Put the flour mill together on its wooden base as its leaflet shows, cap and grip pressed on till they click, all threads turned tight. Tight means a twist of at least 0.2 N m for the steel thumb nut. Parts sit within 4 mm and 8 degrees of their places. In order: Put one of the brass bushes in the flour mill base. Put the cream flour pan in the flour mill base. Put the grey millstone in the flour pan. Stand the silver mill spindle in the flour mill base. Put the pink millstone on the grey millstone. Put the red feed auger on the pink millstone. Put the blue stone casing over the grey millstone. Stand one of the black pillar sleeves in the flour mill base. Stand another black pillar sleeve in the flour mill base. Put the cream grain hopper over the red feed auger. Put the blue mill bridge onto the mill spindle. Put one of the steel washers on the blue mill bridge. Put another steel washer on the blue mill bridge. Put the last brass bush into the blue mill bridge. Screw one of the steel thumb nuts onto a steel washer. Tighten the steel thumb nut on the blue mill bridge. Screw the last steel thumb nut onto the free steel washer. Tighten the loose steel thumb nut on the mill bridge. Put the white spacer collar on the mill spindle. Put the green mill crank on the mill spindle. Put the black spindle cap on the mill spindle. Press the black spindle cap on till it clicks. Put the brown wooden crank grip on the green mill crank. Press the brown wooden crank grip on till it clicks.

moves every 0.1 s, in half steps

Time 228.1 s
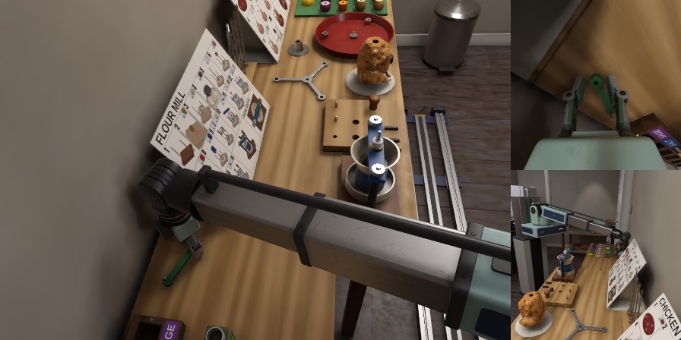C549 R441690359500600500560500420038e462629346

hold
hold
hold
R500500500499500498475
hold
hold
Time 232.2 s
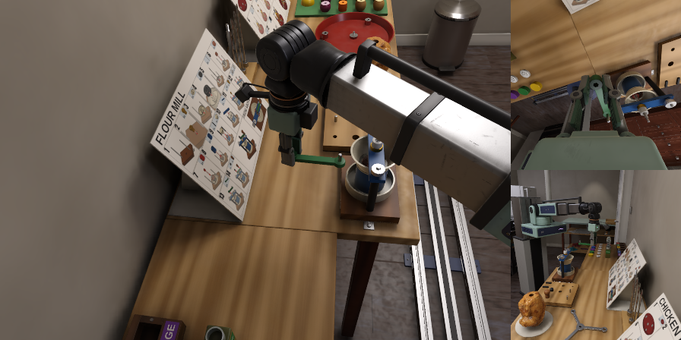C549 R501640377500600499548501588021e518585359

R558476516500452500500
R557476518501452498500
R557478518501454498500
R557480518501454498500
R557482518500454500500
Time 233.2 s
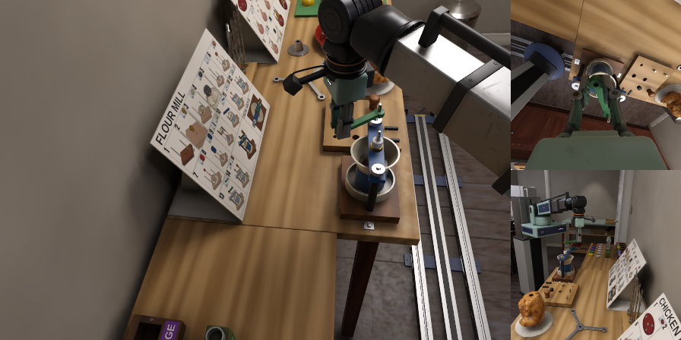C549 R526631385500600499477501597021e539578364

R552490516501452498500
R552492516501454498500
R550494516501454498500
R548496515500454500500
R539498511500460500500
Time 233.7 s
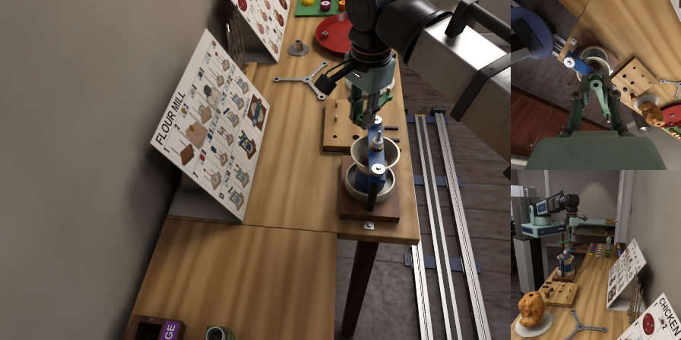C549 R536630388501600499448501585021e548577367

R523500506
hold
hold
hold
R514502504500484500500
R527506507500468500500
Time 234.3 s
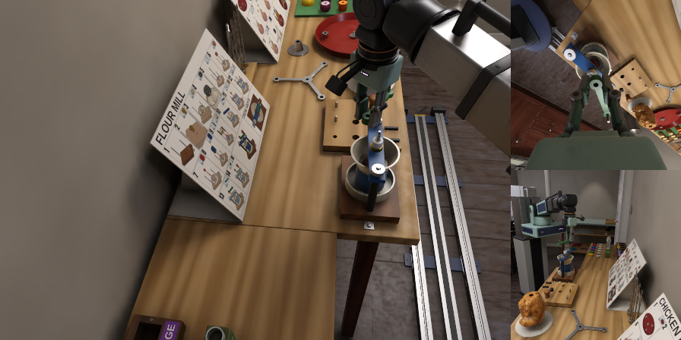C549 R539630389501600499439501579021e551577367

R537512510500456500500
R535518509500454500500
R527528507500454500500
R521536508500456500500
R513528506500468500500
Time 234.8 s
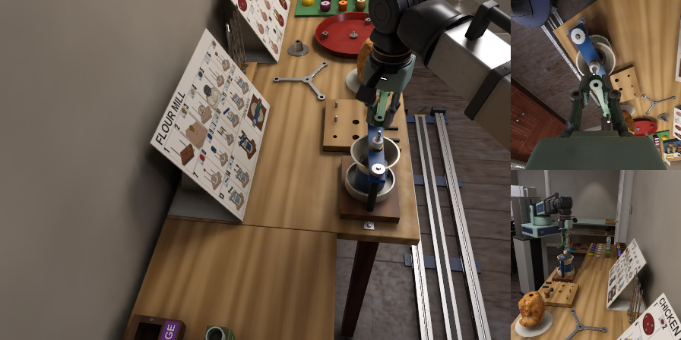C549 R546634391501600499416501554021e557581369

R506516502
hold
hold
hold
R498506499500490500500
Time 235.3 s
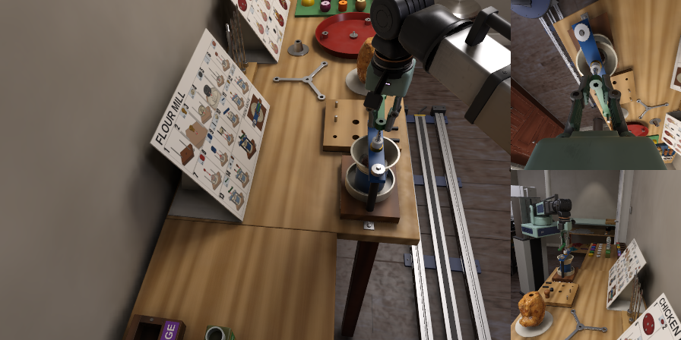C549 R547636391501600499412501548021e557582369

R499512498499480502500
R501518498
R501518498499490502500
R500516500
R500514500
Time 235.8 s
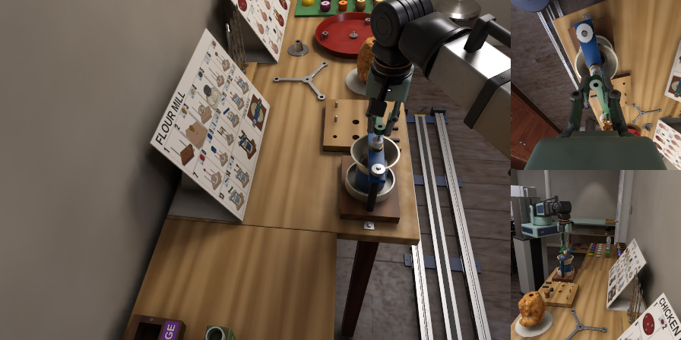C549 R546640390500600499408500539021e558585369

R500516500
R500518500500502500500
R500524500500504500500
R500526500500506500500
R500522500500506500500
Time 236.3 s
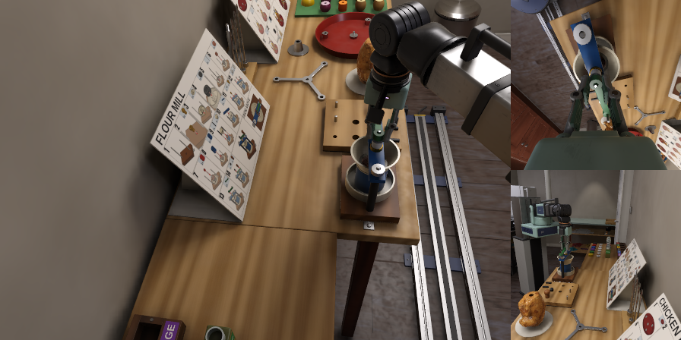C549 R547644390500600499409500541021e558589369

hold
hold
hold
R500500500500500500515
hold
hold
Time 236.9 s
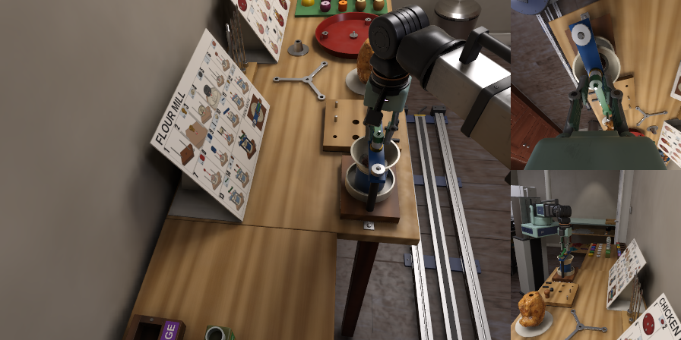C549 R547645390500600499409500542025e558590369

hold
R500494500
R500472500
R502448507500498500500
R511436542500492500500
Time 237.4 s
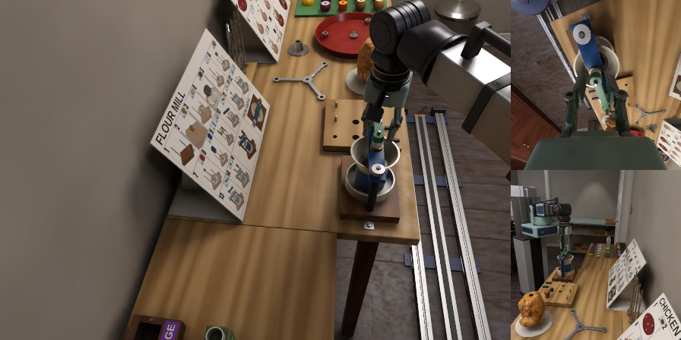C549 R546643390500600499409500542036e558587369

R523442583500486500500
R532464619500484500500
R535486632500482500500
R536508634502484499500
R535528632502484499500
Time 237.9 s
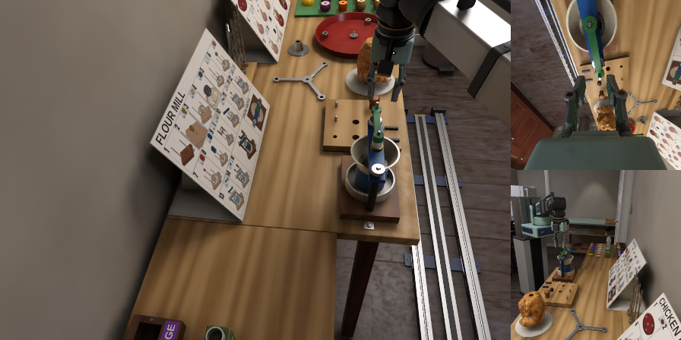C549 R552634410500600499406500533036e562580390

R534550627502486499500
R532570619500486500500
R528590603500486500500
R524606585500488500500
R518620565502490501500
